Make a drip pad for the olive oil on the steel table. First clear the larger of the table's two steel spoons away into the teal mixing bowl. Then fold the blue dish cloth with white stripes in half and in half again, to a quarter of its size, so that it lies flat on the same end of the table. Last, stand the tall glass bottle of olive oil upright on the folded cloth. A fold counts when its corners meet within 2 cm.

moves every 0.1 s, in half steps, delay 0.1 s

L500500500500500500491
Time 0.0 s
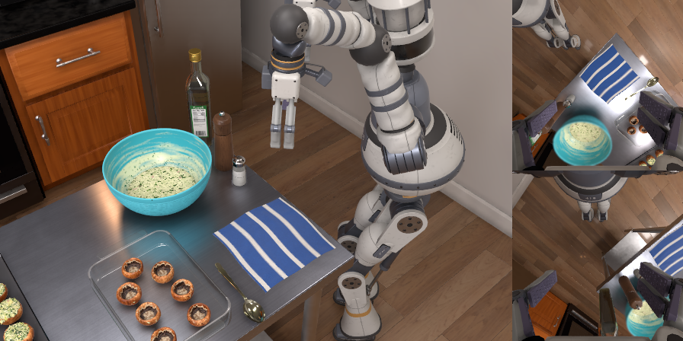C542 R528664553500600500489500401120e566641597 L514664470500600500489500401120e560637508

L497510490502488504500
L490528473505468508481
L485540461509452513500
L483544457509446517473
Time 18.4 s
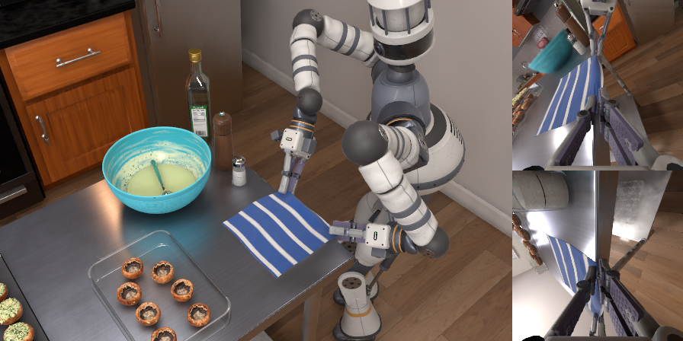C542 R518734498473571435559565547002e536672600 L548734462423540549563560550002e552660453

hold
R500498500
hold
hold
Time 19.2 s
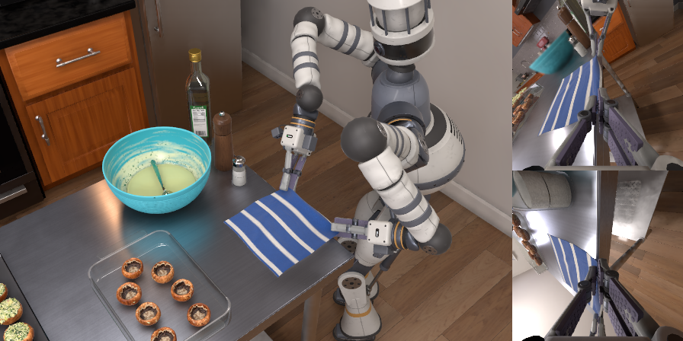C542 R518730499476574437562562549002e537670600 L548731462424541550565556552001e551659454

R513416509525500468500 L509416511527500466500e498446578
R512408505524498470500 L508406507533500462500e510444579
R506420498518498475500 L500418500533500460500e511458565
R483462483504500494500 L475458482531500462500e508482531
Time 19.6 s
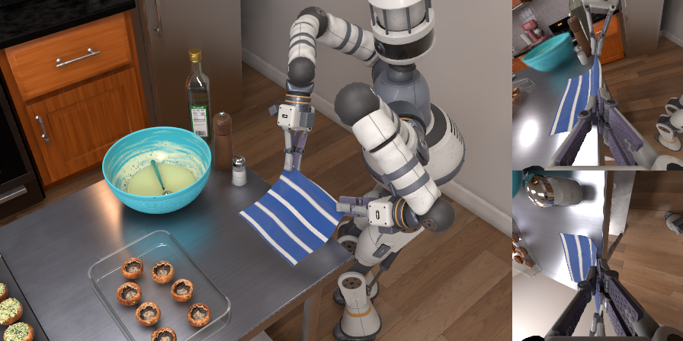C542 R521714500492586450572540557002e538668596 L550715464435549558575529559001e549649470

R458504467489500513500 L453500464528500470500e503502492
R451530462482500523500 L445526458522498478500e492520471
R460530467484500521500 L453528464513496483500e494518473
R479516482489502513500 L473516480507496491500
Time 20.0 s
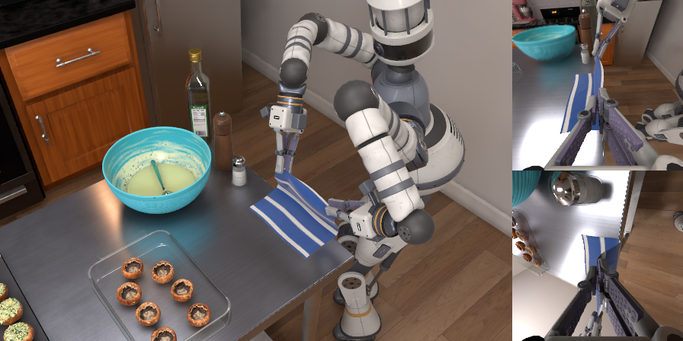C542 R514714494487583445569548555002e538671592 L542714458446550568579503561001e549649471

L491506491502498496500
L498502498
R498502500
hold
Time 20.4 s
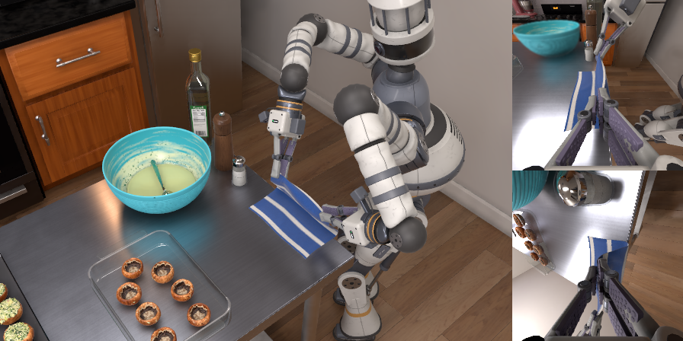C542 R512715493483580442567552553002e538671592 L539716456446550568578500562001e549650469

hold
hold
R494508498493498509500 L489512491
R488516495486498519500 L475524482500498500500
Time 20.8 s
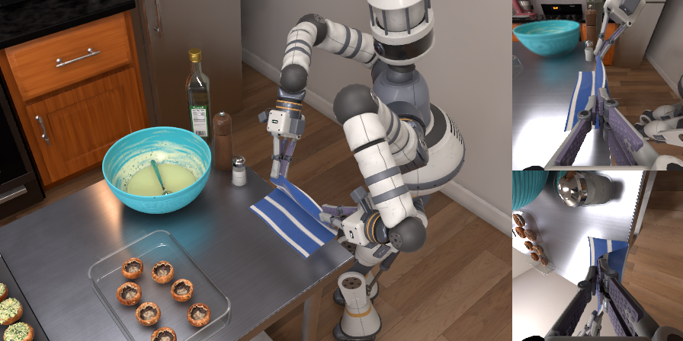C542 R512715493483580442567553553002e538672592 L539716456446550568578500562001e549650469

R486522495482498525500 L468532477
R484522495480498527500 L468532477500496500500
R487528493480498525500 L473532480500496500500
R487534493482498521500e502496504 L477534482
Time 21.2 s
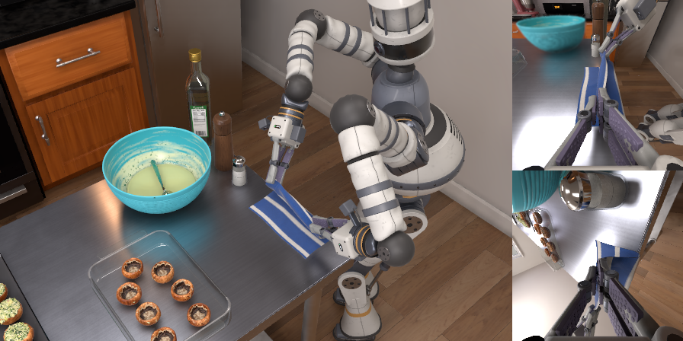C542 R509720492471568433556569546002e537670596 L533722452446550568578499563001e547654466

R491536491489498513500 L483536487
R492534493496498506528 L489532491498498500528
R494522496 L494522496
hold
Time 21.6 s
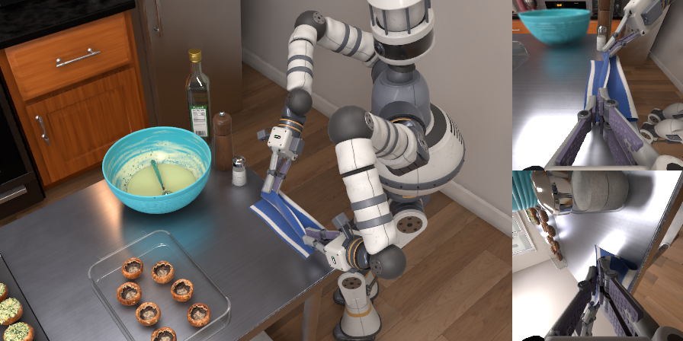C542 R507726490467561428550576542002e537671595 L530728449445550567577500564001e546658462

hold
hold
hold
R496500500 L498500498
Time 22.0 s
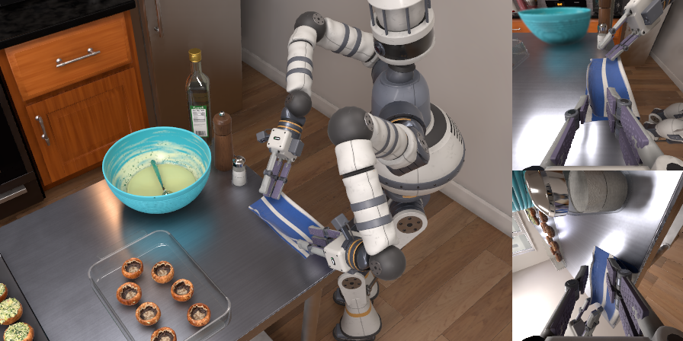C542 R507727490467561428550576542030e537671595 L530729449445550567577500564030e546658461

R482496495 L491496483
R473490490500500498500 L488490473e511500487
R489482491509502489500 L503482492e522482498
R518476497516502481500 L524478526e523468516
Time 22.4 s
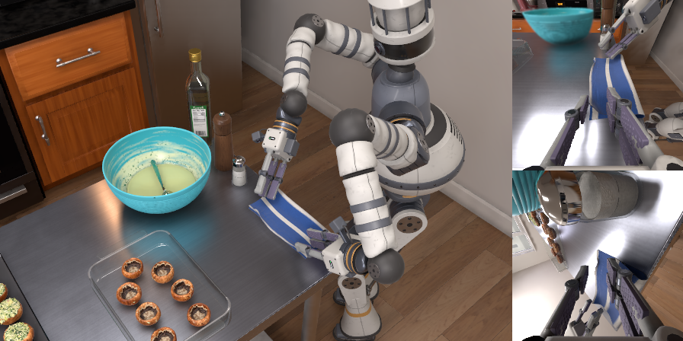C542 R503726489468562428550575542030e537672594 L529727446445550567577500564030e547658460

R548484508522500474500 L542488553
R557500511522498474500 L545504560
R543524509516498481500 L533526543
R524534506 L518532522
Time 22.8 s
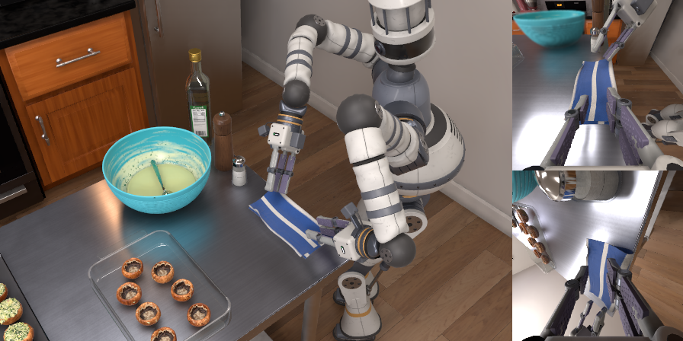C542 R512724490479576438562559552030e537672591 L536726455444550566576500565030e550653464

R509510507 L508508507496506498500
R509474511498504498500 L502478502488516499503
R509440519491516489500 L498468500472536500500
R508430527481530480503e513462543 L498478498458554501504e481482561
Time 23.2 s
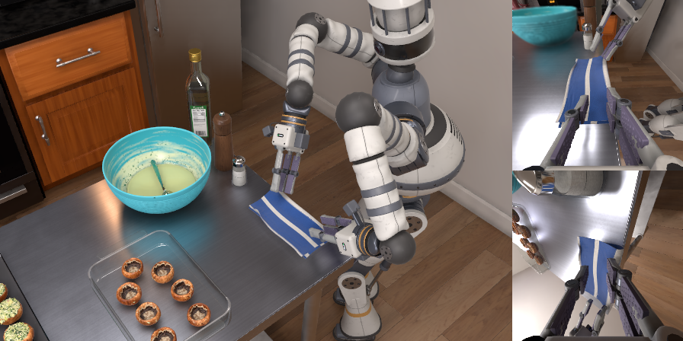C542 R514723492480576439564558551030e538671592 L537726457449554567581503559030e550652465

R502430530474542474500e516458551 L496490496450566502500e477486566
R499434532470548472505 L496496496446570504506e478486577
R497440538468550469500 L496496496444572504500
R496448546468550469508 L498498494444570504500
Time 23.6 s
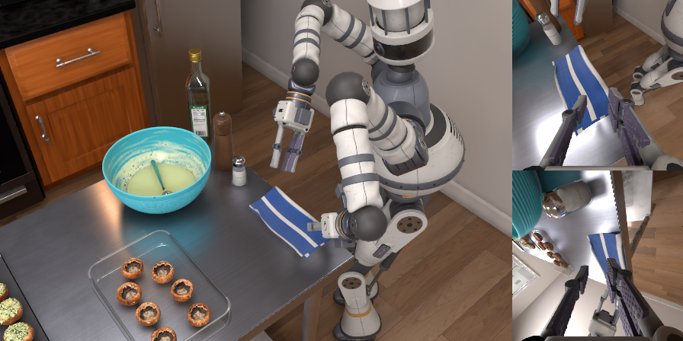C542 R515710498474569432584551519031e542662601 L537724456478576561597517514036e546648478

R489460561468550469500 L496500494444570502500
R482468575468550469503 L496500494444570504503e496494600
R475482588468548469500e553458566 L494500494444570502500
R472492596470548470503e545474572 L494502494446568502500
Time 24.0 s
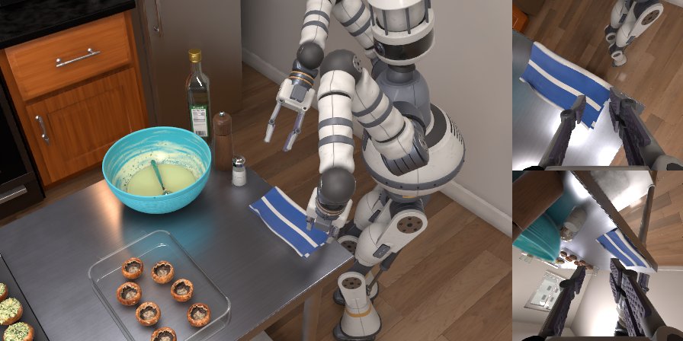C542 R512702511463560428592532479041e551651613 L536724455499595532591514460039e544646497

R472500598472546470500e524500580 L494506494450564502500
R473500592474544474500e514512579 L494508494456556503500
R476502574480536478500 L496520496472536502500
R482504555485526485500 L498530498486518501500
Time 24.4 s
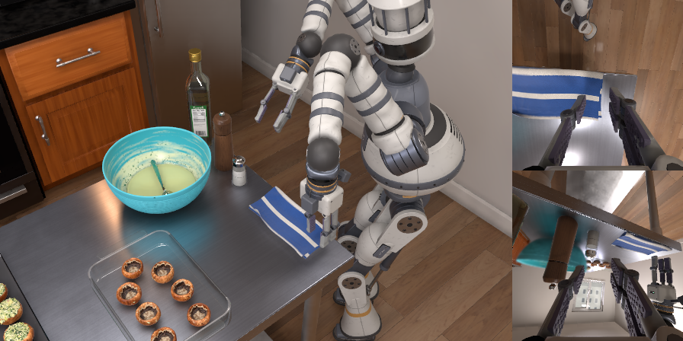C542 R507701530453553430585508448044e557649628 L535726453505600498566495425039e546647516

R488504529493514491500 L500526498
hold
hold
hold
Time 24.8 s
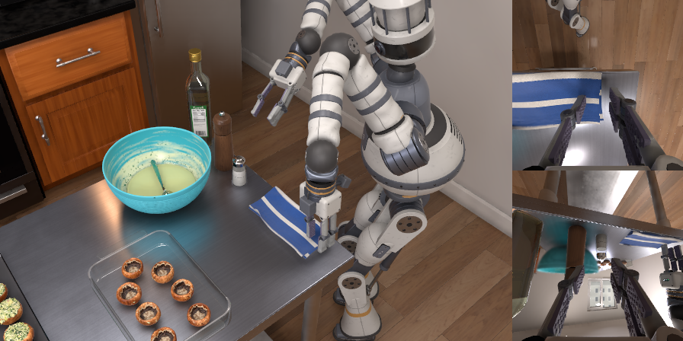C542 R505701535450553431581500441044e558651634 L535730453504600494562493422039e546648518

hold
hold
L496506500
L492514497
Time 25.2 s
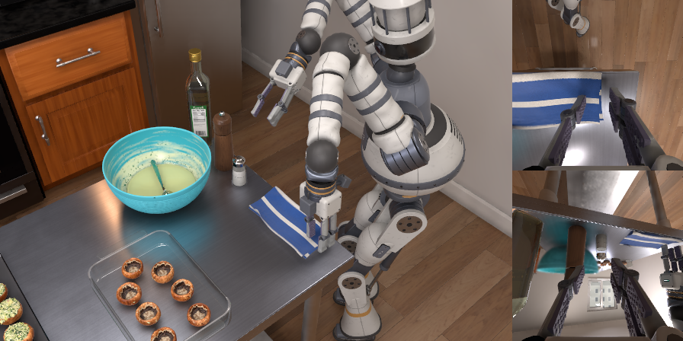C542 R505701535450553432581500441044e558651634 L535730453504600494562493422039e546648518

L492518497
L496514496
L506508480
L513506461
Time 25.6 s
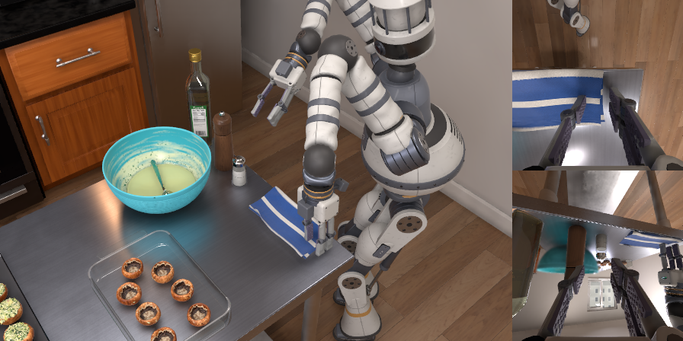C542 R505701535450553432581500441044e558651634 L534732452504600494562493422039e545648517

L518506445
L521506439
L521506441504500502500e497494434
L520508445511500509500e504492422
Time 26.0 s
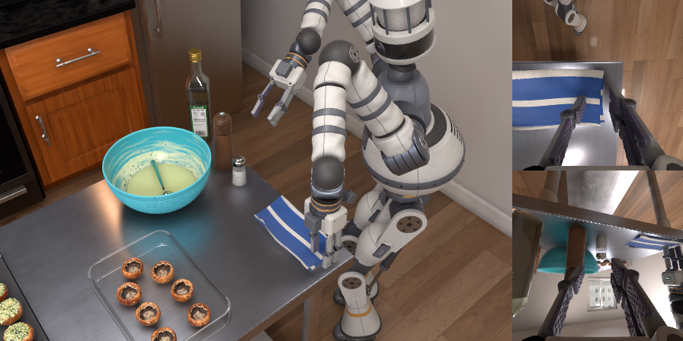C542 R505701535450553432581500441044e558651634 L537732442504600495562494422039e544646507

L520512449523500518500e512492403
R500498498500500500500 L520514455532500527500e517498387
L517514461534500529500e517508387
L513514467534500527500e516518393
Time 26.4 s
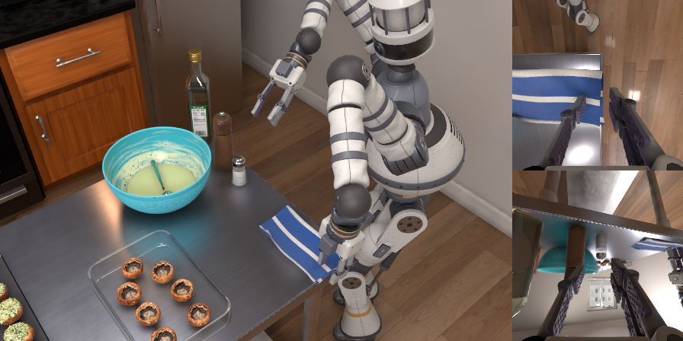C542 R505701535450553432581500441044e558651634 L541733433490599513562517423039e547645488

L506512480540500531500e516530393
L498510496549500538497e514542393
L493508509545498538500e507548410
R500498500 L491504513538498531500e499544438
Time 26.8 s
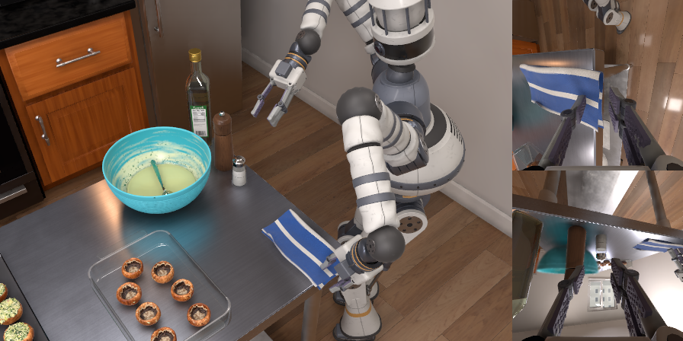C542 R505702535450553432581500441044e558651634 L542735431469586541554551433039e550650467

L495500508521500518500e491534465
L500494498509500509461e491520485
L505490492
L509492493
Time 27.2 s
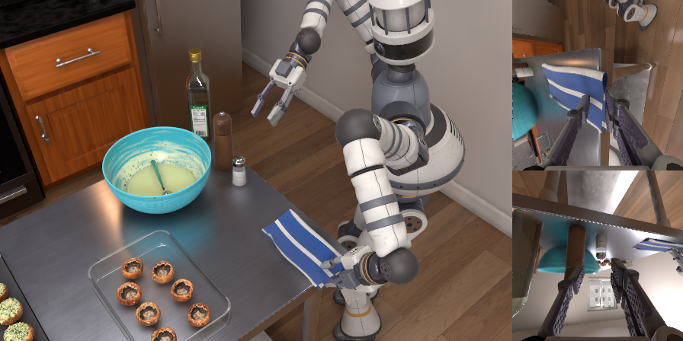C542 R505701535450553432581500441044e558651634 L541735431459576551547565441014e549657458

L504494496
hold
hold
L500500500
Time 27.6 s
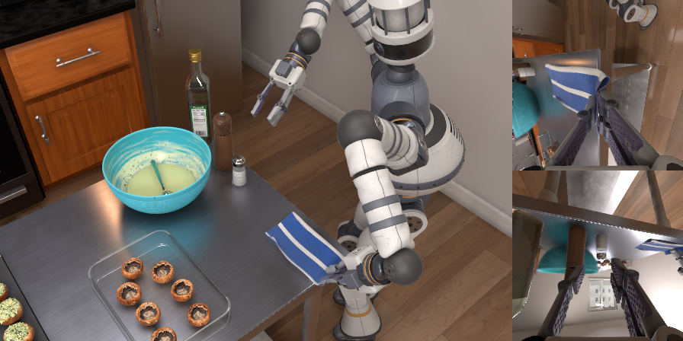C542 R505701535450553432581500441044e558651634 L542734431459575551547566441002e550657458

hold
hold
hold
Le508494499
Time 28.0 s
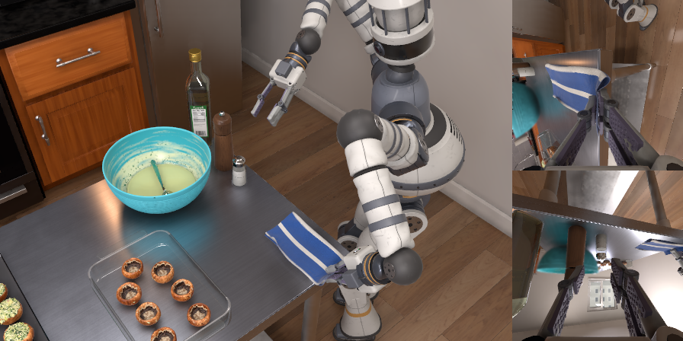C542 R505701535450553432581500441044e558651634 L542734431459575551547566441002e550657458

Le526482496
Le542472495
Le551472492
L500496500496500498500e542474499
